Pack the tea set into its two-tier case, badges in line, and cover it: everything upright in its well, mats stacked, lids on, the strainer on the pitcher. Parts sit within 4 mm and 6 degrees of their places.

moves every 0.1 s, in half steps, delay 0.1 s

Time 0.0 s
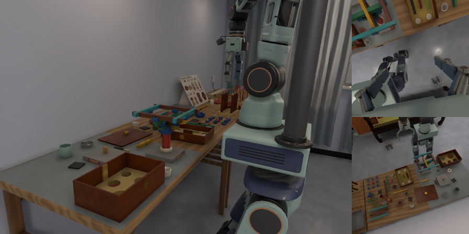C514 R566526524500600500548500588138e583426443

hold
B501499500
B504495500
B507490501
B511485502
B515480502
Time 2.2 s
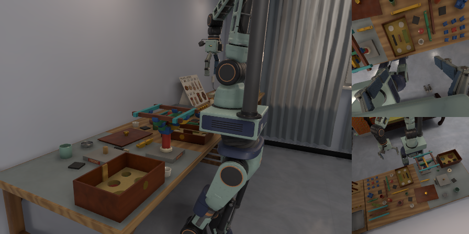C514 R551526593500600500545500589138e572426514

B508489501
B505494501
hold
hold
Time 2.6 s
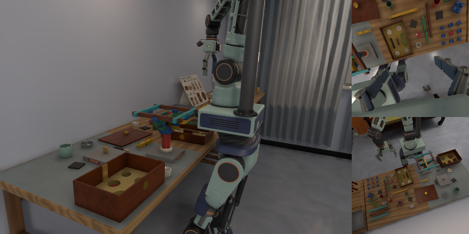C514 R550526599500600500545500590138e571426518

hold
hold
hold
hold
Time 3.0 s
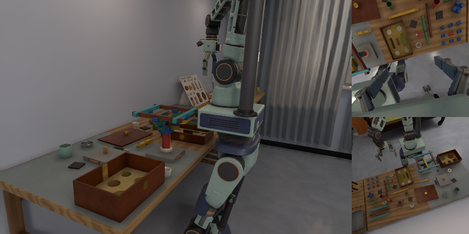C514 R550526598500600500545500590138e571426518

R480512499500502500500
R459524502500504500495
R436538504500506500500
R420548503500508500484
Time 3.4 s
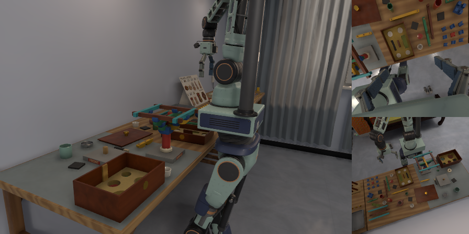C514 R540532599500600500548500588130e565426521

R412554506500508500500
R409556509500508500484
R408558511502508501500
R408558511501508503482
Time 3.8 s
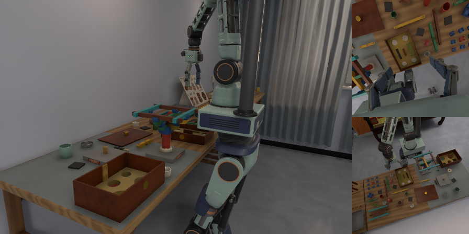C514 R520544600501600500553500585108e548427530

R408558515501508503500
R410560520502508501483
R409562522502510501500
R412562526501508503484
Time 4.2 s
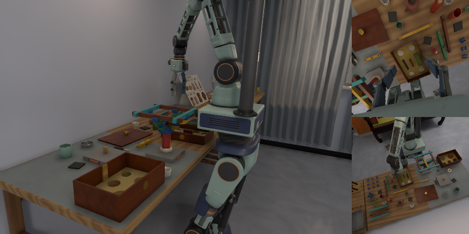C514 R500558604501600500559500581086e529434539

R414560529501508503500
R417562533501508503490
R416564535501508503500
R419566538502508501500
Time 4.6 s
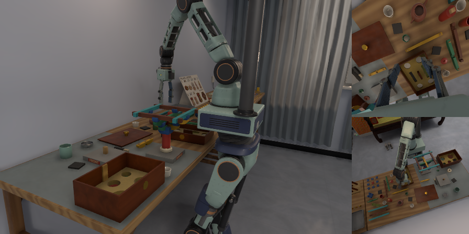C514 R484570610501600499563500578072e513445548

R421566539502508501500e431570535
R423568540501508503500e439574534
R426570542503508504500
R431570540501508503500
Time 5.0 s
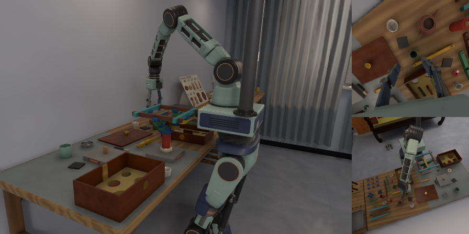C514 R467585618501600499567500574072e499462556

R440568535502506501500
R455562529502504501500
R472550517
R486536511503502504500
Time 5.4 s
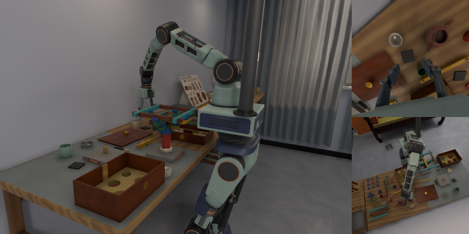C514 R457599624501600499570500572072e492478563

R495518506
R498504504
hold
hold
R497520496500502500500
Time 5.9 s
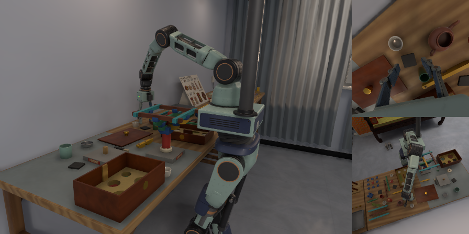C514 R456601625500600500570500571072e492479563

R495540491
R496546494
R499536497
R500520500
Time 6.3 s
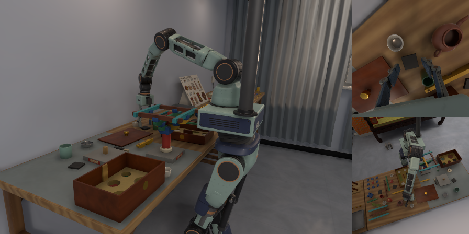C514 R455609623500600500571500571072e490484565

hold
hold
R500500500500500500460
R500500500500500500460
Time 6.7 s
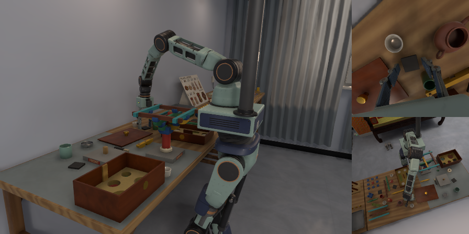C514 R455610623500600500571500571071e490485565

R500500500500500500460
R500500500500500500460
R500500500500500500460
R500500500500500500490
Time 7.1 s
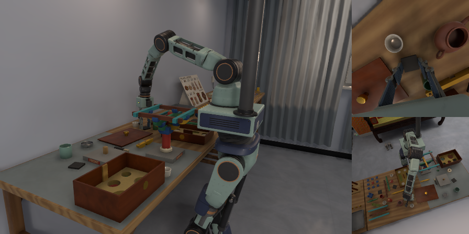C514 R455610623500600500571500571049e490485565

R500500500500500500490
R500500500500500500490
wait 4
R499478497
R498458490
R494450466500498500500
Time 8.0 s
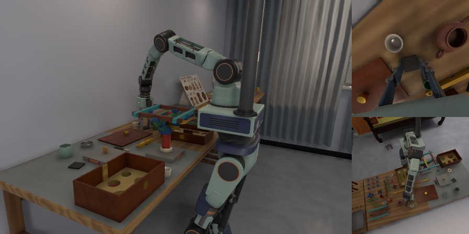C514 R455606623500600500571500571048e491481563

R490458439
R484464414498496499500
R481468402498494499500e495452433
R481472397497494501500e496456431
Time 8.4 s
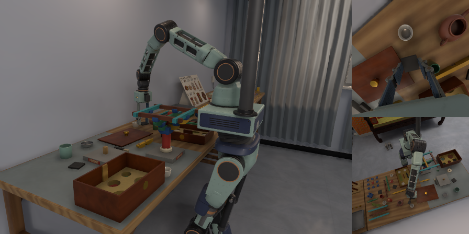C514 R452598606499600500569501573048e490470552

R482476395497496501500e501458434
R481480393498496499500
R483482394498494499500
R483484394497494501500
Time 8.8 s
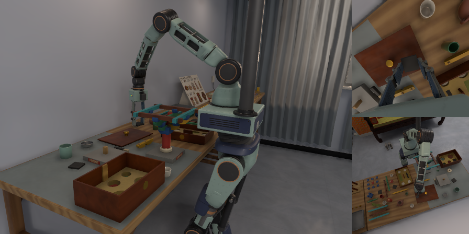C514 R449593586499600499566501575048e491461537

R483484394497494501500
R484486392498494499500
R486486393498494499500
R487488394497496501500
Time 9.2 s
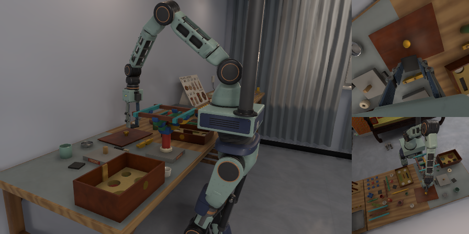C514 R445590559498600498563502578048e493455524

R488488392497496501500
R487488389497494501500
R488488392499494502500
R490490393499494502500e514492440
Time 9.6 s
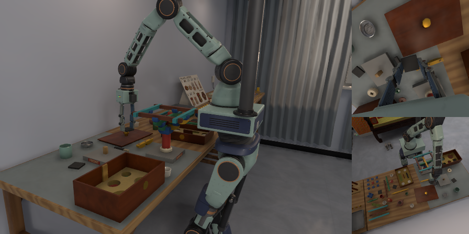C514 R443587539497600497560504580048e497452512

R493490392498494499500
R493490392498496499500
R495492393497496501500
R496492391497494501500
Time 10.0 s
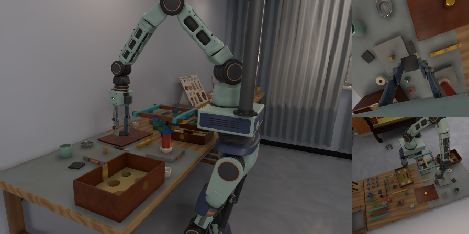C514 R441585515498600497557504582048e500450500

R496492391497494501500
R497494392497494501500
R500494391497494501500
R500494391
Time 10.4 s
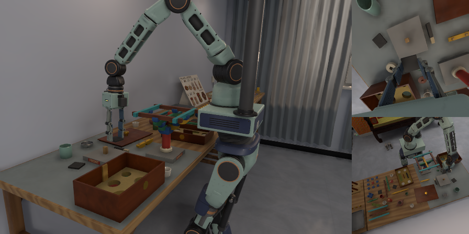C514 R441584488497600495553506585048e504451489

R501494394499496502500
R502494392497494501500e518512449
R502496392497494501500
R502498392497494501500
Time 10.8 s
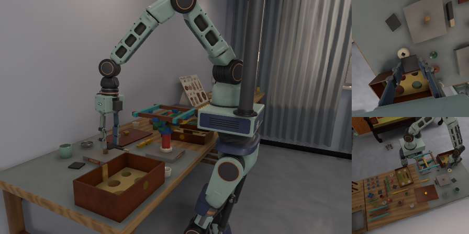C514 R441583465497600494550507586048e508454478

R502498392497494501500
R506498392497494501500
R505500394
R505502404499496502500
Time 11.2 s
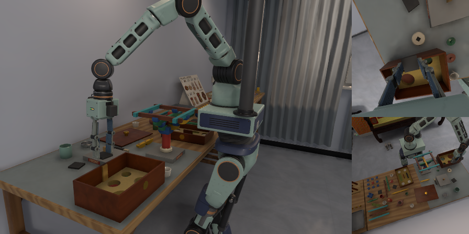C514 R442582441497600493547508588048e510459469

R502504419499496502500
R502506441497496501500
R502508459
R501506480
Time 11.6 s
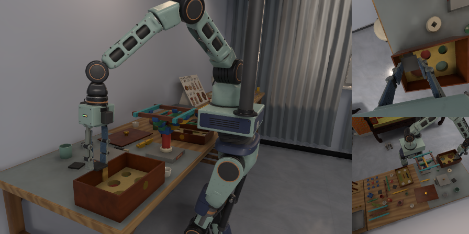C514 R443583428496600493544508589048e511463463

hold
hold
hold
R501520503
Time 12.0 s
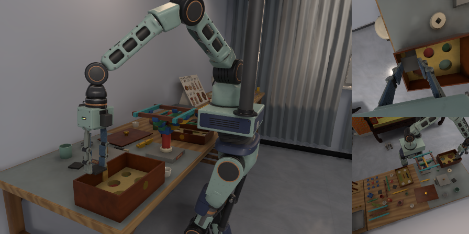C514 R443584426496600492544509589048e511464463

R503544504
R503560504
R502560501
R500552500
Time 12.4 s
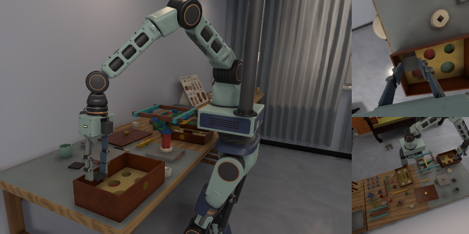C514 R443594427496600492544509589048e507469461

R500538500
R500522500
hold
hold
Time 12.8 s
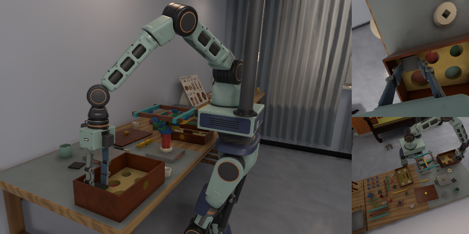C514 R443601427496600492544509589048e506472460

hold
R497508496499500502500
R495516491
R496518494499500502500
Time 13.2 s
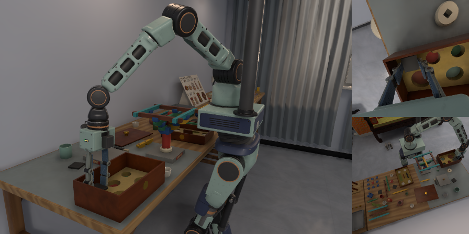C514 R443602426495600492544510589048e505474460

R497514496
R500506500
R500502500500500500510
R500500500500500500503
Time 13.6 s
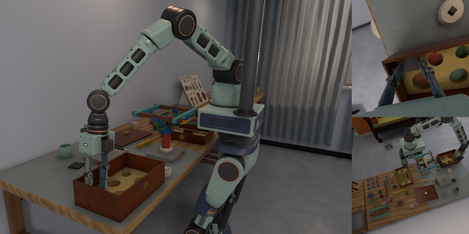C514 R443604426495599491544510589051e505475459

hold
hold
hold
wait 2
R500478500e512488497
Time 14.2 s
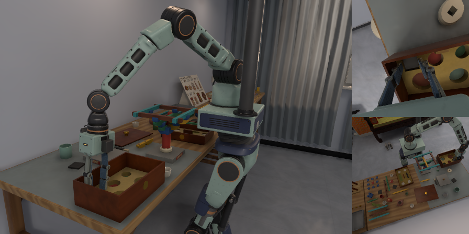C514 R443604426495599491544510589052e505475459

R500454500
R500432500
R501428503
R497436512500504500500
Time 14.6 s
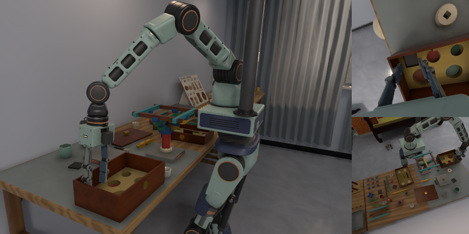C514 R443593426494599491544510589052e509467461

R493454528501506498500
R487470554501512498500
R482482578501520498500
R480490595503524499500
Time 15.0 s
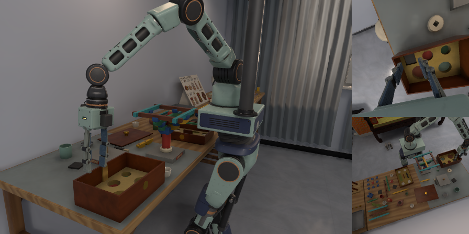C514 R440584437494600492552510585052e510461466

R479492601503526499504
R478494603501526498500
R479496608501526498508
R479498606501526498500
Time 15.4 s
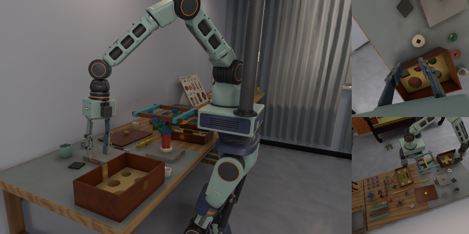C514 R435582459494600494568509573060e507457475

R482498605503526499503e486494529
R484500606503528499500e485496526
R486500607501528498504e482498531
R486500607501526498500
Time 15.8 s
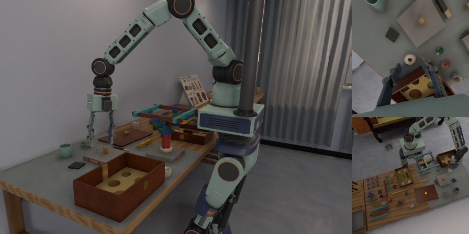C514 R432582482494600496581508558067e503456482

R487502607503526499503
R490502607503528499500
R492502607501528498504
R495502606500528500500
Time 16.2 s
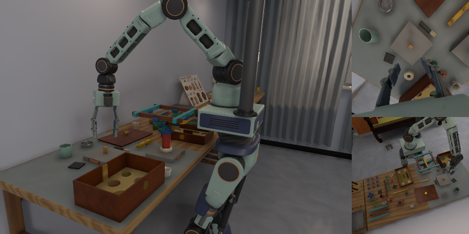C514 R429582506494600498592506540074e498456490

R497504606500528500504
R502504606501528498500
R502504610501528498503
R505504607501528498500
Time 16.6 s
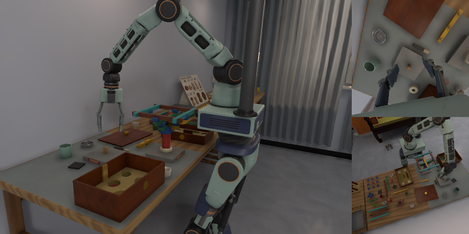C514 R429583526495600498597506522080e494458500

R510504607503528499504e480514537
R513506609503528499500e479516539
R514506607501528498504e480516546
R517506606501528498500e483516549
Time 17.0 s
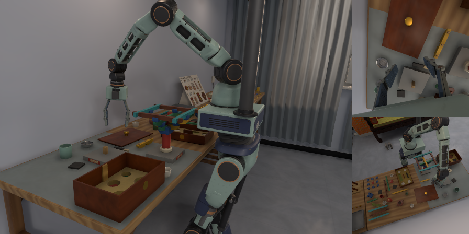C514 R432584553496600500600504498090e489461510

R521506604500526500503e484518550
R523504603500526500500
R527506604501528498503
R529508605501528498500
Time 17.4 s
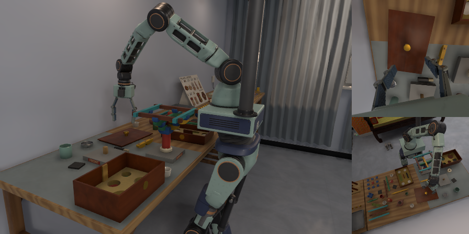C514 R436586575497600501597503478096e486465521

R530508602500528500500
R532508603500526500500
R537508603501526498500
R537510603501528498500
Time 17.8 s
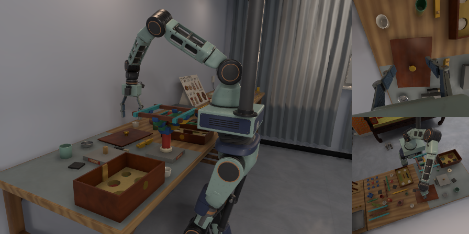C514 R443587595498600501592502461096e484470535

R538510599500528500500e497532561
R539510597500526500500e500534560
R540510600500526500500e504536564
R541512598500526500500
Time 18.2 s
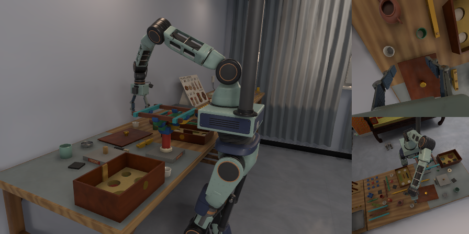C514 R451589617499600500582501443096e484478549

R544514597500526500500
R545514595500526500500
R543516594500526500500
R538518586500522500500
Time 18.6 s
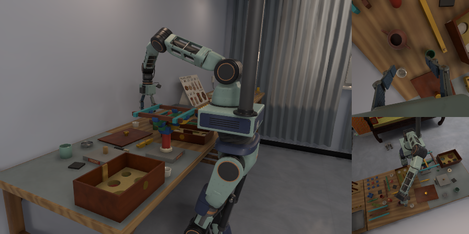C514 R460592638500600500569500428096e489488565

R535520570500518500500
R523520549502514501500
R514518531502508501500
R505510516502504501500
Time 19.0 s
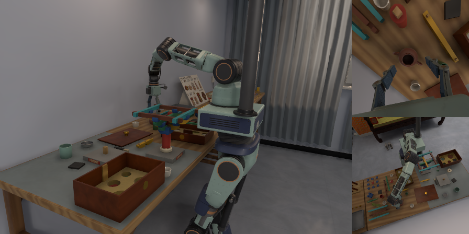C514 R467597652500600499559499419096e493496575

hold
R500500500
hold
R500504500
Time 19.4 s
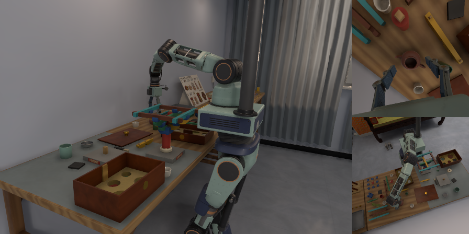C514 R467598653500600500559500419096e494496575

R499520497501500498500
R499538497
R499544497
R502536501
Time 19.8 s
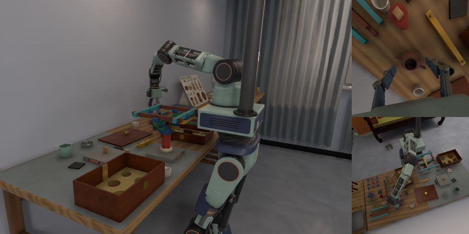C514 R467603652501600500559500419096e493500576

R500520500
hold
hold
R500500500500500500460
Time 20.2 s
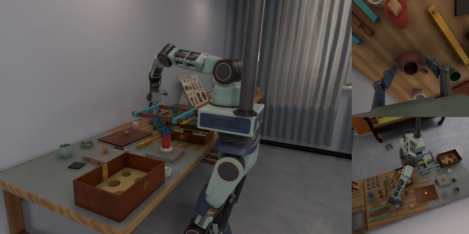C514 R467607652500600500559500419096e493502576

R500500500500500500460
R500500500500500500460
R500498500500500500460
R500500500500500500460
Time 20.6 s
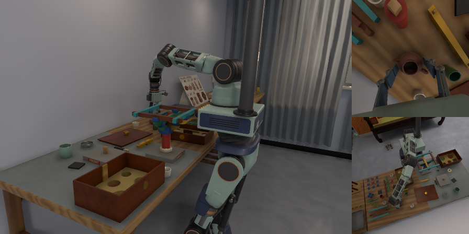C514 R467607652500600500559500419072e493502576

R500500500500500500490
R500500500500500500490
R500500500500500500490
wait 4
R499480497
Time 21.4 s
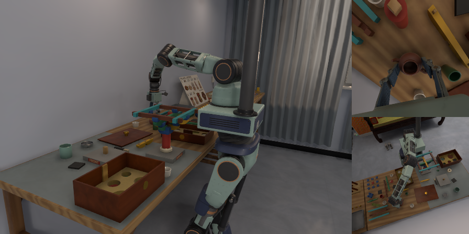C514 R467607652500600500559500419072e493502576

R495460491500498500500e491476482
R483454472500490500500
R472462448500482500500
R460468427501476498500
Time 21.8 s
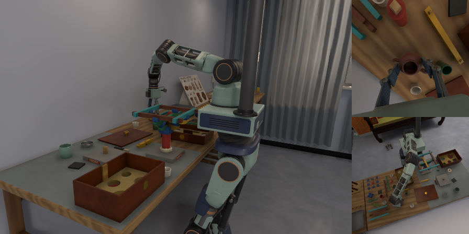C514 R464598646500600500564500423072e490494570

R455472414501470498500
R452476407498468499500
R451478405498468499500
R454480404498468499500
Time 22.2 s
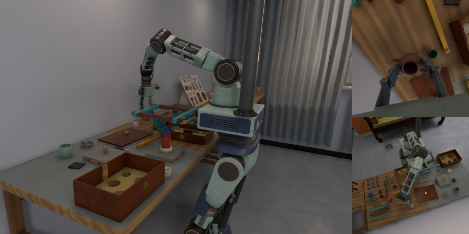C514 R452593624500600501582500443072e485483555

R453482401498466499500e485466430
R455484405498466499500
R455486405500466500500
R459488402500468500500
